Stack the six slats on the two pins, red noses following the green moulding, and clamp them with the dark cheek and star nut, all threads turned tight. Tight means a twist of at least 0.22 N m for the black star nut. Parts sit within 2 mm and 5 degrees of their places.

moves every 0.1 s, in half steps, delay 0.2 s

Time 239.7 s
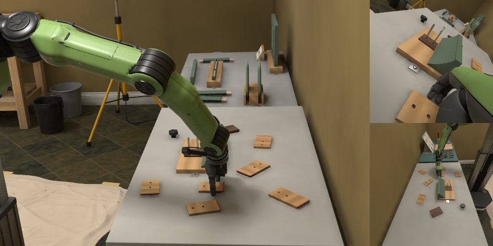C522 R515688598500600500512499599066t516505624i524586626m506587625r490541566e479584547

hold
Rt499502501
Rt499506500i500496500m500495500
hold
Rt499504500
Rt500505500i500495500m500495500
Rt500505500m500495500
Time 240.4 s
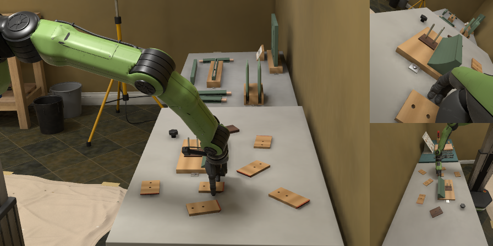C522 R515688598500600500512500599062t515508624i524585625m507583625r490541566e479584547

Ri500495500
Rt500505500i500495500m500495500
Rt500505500
Rt500501500i499495500m500500501
Ri499495500m500501500
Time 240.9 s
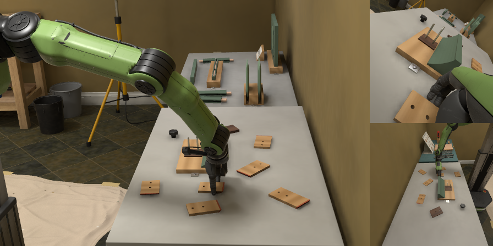C522 R515688598500600500512500599056t515509624i524581626m506578625r490541566e479584547

Ri499495500
Ri500495500
hold
Ri500495500
hold
Ri500495500
hold
Ri500495500
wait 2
Ri499499500
Rt500507500i499497500m500498500r500500499
Rt500510499i499495499m500496499r500500497
hold
Ri500494499m500496499r500500497
Rt500509500m500495500r500500497
Rr500500497
